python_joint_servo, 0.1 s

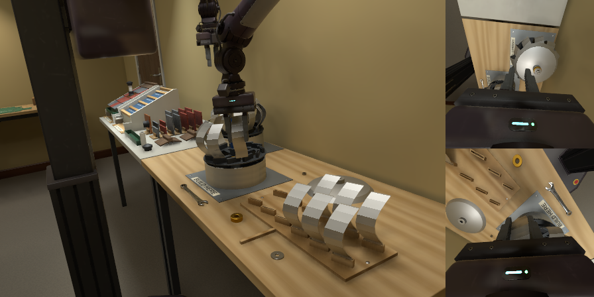R joints 87 35 -118 123 -67 -20 125, 320 -124 946, 3 -2 -100, -77 63 -4, 34. L joints 130 53 -138 96 -74 21 35, 496 358 1132, 0 0 -100, 100 0 0, 22. Torso joints 868. Base. Camera -114 -897 1183, 42 86 -29, 88 -46 -8
right.servo_j([1.517, 0.604, -2.061, 2.146, -1.164, -0.353, 2.176])
right.gripper.move(0.034)
left.servo_j([2.267, 0.929, -2.403, 1.668, -1.290, 0.372, 0.619])
left.gripper.move(0.022)
torso.move(0.868)
base.move(0.000, 0.000, 0.000)

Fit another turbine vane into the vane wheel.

right.servo_j([1.511, 0.462, -2.028, 2.097, -1.194, -0.316, 2.157])
right.gripper.move(0.022)
left.servo_j([2.267, 0.929, -2.403, 1.669, -1.289, 0.372, 0.620])
